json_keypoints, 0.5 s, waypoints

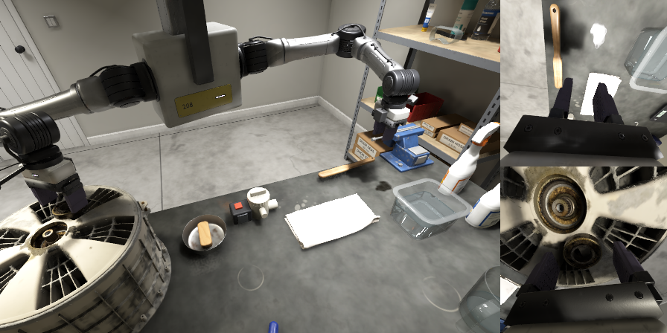R 283 -463 1060, 11 -12 -99, -75 -66 0, 84. L 484 463 1010, 0 0 -100, 97 -25 0, 34. Base. Camera 870 -283 1468, -68 39 -63, 53 85 -5
{"right": {"points": [269.2, -448.2, 1178.4, 321.6, -428.4, 1060.2, 243.5, -497.3, 1059.9]}, "left": {"points": [483.8, 463.1, 1129.6, 510.2, 456.7, 1009.6, 457.8, 470.0, 1009.5]}, "base": [0.0, 0.0, 0.000]}

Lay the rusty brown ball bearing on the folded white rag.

{"right": {"points": [273.9, -450.3, 1154.6, 311.4, -444.0, 1036.4, 263.5, -486.1, 1036.2]}, "left": {"points": [484.1, 463.0, 1129.6, 510.4, 456.6, 1009.6, 457.9, 469.9, 1009.7]}, "base": [-0.2, 0.1, 0.000]}
